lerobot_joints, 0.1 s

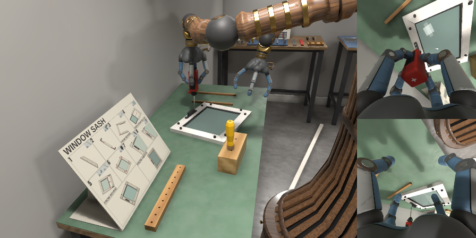R joints 89 81 -132 139 43 -54 -22, 407 -311 79, 23 20 -95, 6 97 22, 149, tips 0 -84 179, 85 0 179, 0 84 179, -84 0 179. L joints 7 76 -88 78 76 -89 76, 694 -124 193, -1 -1 -100, -100 -10 2, 34, tips 0 26 177, 30 4 179, 7 -28 178, -24 -5 176. Torso joints 466. Base. Camera 442 1147 653, 23 -86 -46, -97 -23 -6
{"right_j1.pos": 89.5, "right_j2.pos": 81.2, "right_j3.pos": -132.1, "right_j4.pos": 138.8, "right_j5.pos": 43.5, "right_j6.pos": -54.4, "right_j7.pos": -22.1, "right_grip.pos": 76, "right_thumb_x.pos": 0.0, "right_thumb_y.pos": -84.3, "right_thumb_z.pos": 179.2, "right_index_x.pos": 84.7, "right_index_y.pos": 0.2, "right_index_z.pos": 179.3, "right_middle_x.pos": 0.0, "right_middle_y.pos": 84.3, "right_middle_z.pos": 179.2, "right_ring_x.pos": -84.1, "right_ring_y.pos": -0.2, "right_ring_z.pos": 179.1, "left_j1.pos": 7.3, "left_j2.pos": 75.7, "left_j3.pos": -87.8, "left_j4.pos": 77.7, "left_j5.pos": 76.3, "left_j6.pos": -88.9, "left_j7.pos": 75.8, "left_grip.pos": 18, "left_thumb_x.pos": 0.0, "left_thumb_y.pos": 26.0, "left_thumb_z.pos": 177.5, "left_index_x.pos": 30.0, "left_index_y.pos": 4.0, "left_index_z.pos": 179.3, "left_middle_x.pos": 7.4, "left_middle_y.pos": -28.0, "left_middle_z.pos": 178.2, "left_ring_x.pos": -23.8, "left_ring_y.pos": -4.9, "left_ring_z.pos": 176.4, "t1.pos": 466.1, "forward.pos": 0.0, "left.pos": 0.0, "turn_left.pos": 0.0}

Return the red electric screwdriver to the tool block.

{"right_j1.pos": 89.5, "right_j2.pos": 81.2, "right_j3.pos": -132.1, "right_j4.pos": 138.8, "right_j5.pos": 43.5, "right_j6.pos": -54.4, "right_j7.pos": -22.1, "right_grip.pos": 76, "right_thumb_x.pos": 0.0, "right_thumb_y.pos": -84.4, "right_thumb_z.pos": 179.2, "right_index_x.pos": 85.1, "right_index_y.pos": 0.2, "right_index_z.pos": 179.2, "right_middle_x.pos": 0.0, "right_middle_y.pos": 84.5, "right_middle_z.pos": 179.2, "right_ring_x.pos": -84.5, "right_ring_y.pos": -0.2, "right_ring_z.pos": 179.1, "left_j1.pos": 7.1, "left_j2.pos": 75.8, "left_j3.pos": -87.8, "left_j4.pos": 77.6, "left_j5.pos": 76.4, "left_j6.pos": -89.1, "left_j7.pos": 75.8, "left_grip.pos": 10, "left_thumb_x.pos": -1.0, "left_thumb_y.pos": -1.0, "left_thumb_z.pos": 161.5, "left_index_x.pos": -14.0, "left_index_y.pos": 0.0, "left_index_z.pos": 150.3, "left_middle_x.pos": 1.4, "left_middle_y.pos": 12.0, "left_middle_z.pos": 151.2, "left_ring_x.pos": 10.2, "left_ring_y.pos": -1.9, "left_ring_z.pos": 153.4, "t1.pos": 466.1, "forward.pos": 0.0, "left.pos": 0.0, "turn_left.pos": 0.0}
